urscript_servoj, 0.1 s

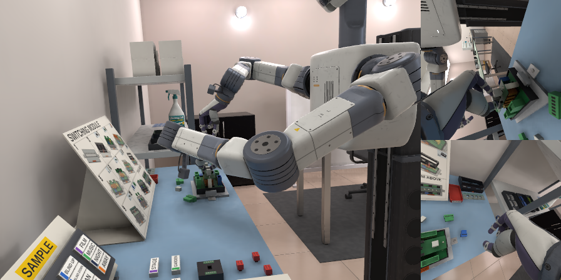R joints 120 64 -118 137 -115 96 -65, 435 -296 164, 0 1 -100, 71 -71 0, 10, tips 15 29 124, 15 65 126, 6 44 75, -10 40 66, -22 39 60. L joints 64 11 -69 73 -60 83 38, 463 -126 83, -1 -78 -63, 100 0 -2, 5, tips 15 -30 125, 16 -56 126, 7 -45 64, -10 -43 57, -22 -42 51. Torso joints 635. Base. Camera 560 860 351, -11 -98 -18, -99 12 -6
servoj([2.0907, 1.1103, -2.0570, 2.3842, -2.0089, 1.6734, -1.1295]) # right
rq_move(227) # right
set_thumb([0.015, 0.029, 0.124]) # right
set_index([0.015, 0.065, 0.126]) # right
set_middle([0.006, 0.044, 0.075]) # right
set_ring([-0.010, 0.040, 0.066]) # right
set_little([-0.022, 0.039, 0.060]) # right
servoj([1.1107, 0.1870, -1.2045, 1.2714, -1.0482, 1.4513, 0.6590]) # left
rq_move(241) # left
set_thumb([0.015, -0.030, 0.125]) # left
set_index([0.016, -0.056, 0.126]) # left
set_middle([0.007, -0.045, 0.064]) # left
set_ring([-0.010, -0.043, 0.057]) # left
set_little([-0.022, -0.042, 0.051]) # left
set_torso([0.635])
set_base([0.000, 0.000, 0.0000])

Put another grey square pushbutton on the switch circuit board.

set_thumb([0.016, 0.029, 0.124]) # right
set_middle([0.006, 0.043, 0.074]) # right
set_little([-0.021, 0.040, 0.059]) # right
rq_move(220) # left
set_thumb([0.015, -0.024, 0.124]) # left
set_index([0.015, -0.065, 0.125]) # left
set_middle([0.007, -0.045, 0.066]) # left
set_ring([-0.010, -0.043, 0.059]) # left
set_little([-0.022, -0.041, 0.052]) # left
set_base([0.000, 0.000, -0.0001])
